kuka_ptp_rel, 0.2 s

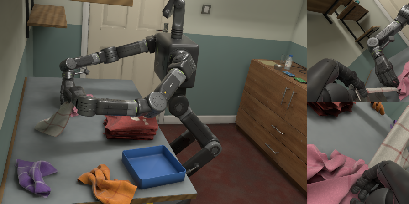R joints 73 5 -71 46 99 -66 -63, 562 59 14, 1 6 -100, -6 100 6, 6, tips 15 42 122, 21 64 125, 4 61 124, -12 57 121, -28 58 109. L joints 58 46 -25 48 125 -93 -81, 548 343 167, 15 -64 -76, -19 73 -65, 0, tips 9 -60 119, 24 -50 123, 4 -73 129, -12 -55 121, -28 -57 109. Torso joints 273. Base. Camera 600 1678 784, -27 -88 -40, -96 23 13

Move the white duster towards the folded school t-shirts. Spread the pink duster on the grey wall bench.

R: GRIP(5.3)
R: SET_thumb({thumb_x -0.1, thumb_y -2.7, thumb_z 0.5})
L: PTP_REL {A1 0.39, A2 0.11, A3 0.04, A4 -0.59, A5 -0.08, A6 -0.54, A7 -0.11}
L: GRIP(0.2)
